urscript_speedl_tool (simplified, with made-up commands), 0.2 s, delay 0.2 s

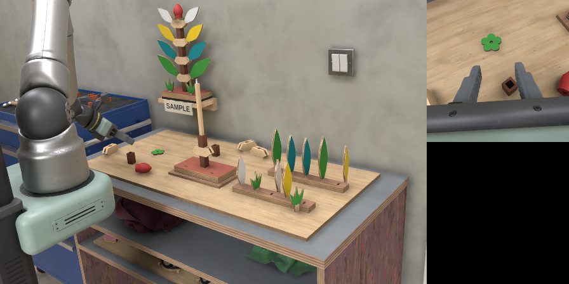R -328 499 1506, 67 64 38, 49 0 -87, 46. Base. Camera 593, -3 33 94, 100 8 0

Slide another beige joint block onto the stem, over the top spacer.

speedl(in_tool([-0.071, -0.154, -0.030, 0.55, 0.00, -0.47]), a=5)
rq_move(149)
set_base([0.000, 0.000, 0.00])
